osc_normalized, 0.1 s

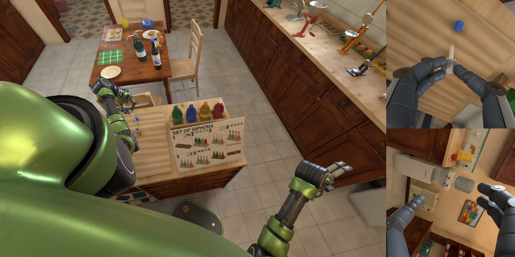R 514 -435 300, 64 -73 -24, 42 7 90, 80, tips 0 -49 146, 12 48 147, -12 48 147. L 455 665 189, -4 2 -100, 90 -44 -4, 10, tips 0 12 145, 12 -14 147, -12 -15 147. Base. Camera 95 33 934, 47 24 -85, 45 -89 0

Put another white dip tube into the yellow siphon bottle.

[0.000, 0.000, 0.000, 0.000, 0.000, 0.000, -0.26, 0.000, 0.000, 0.000, 0.000, 0.000, 0.000, 0.000, 0.000, 0.000, 0.028, -0.046, 0.110, 0.000, 0.000, 0.000, 1.00, 0.000, -0.007, -0.001, 0.000, 0.011, -0.005, 0.000, 0.008, -0.004, 0.000, 0.000, 0.000]
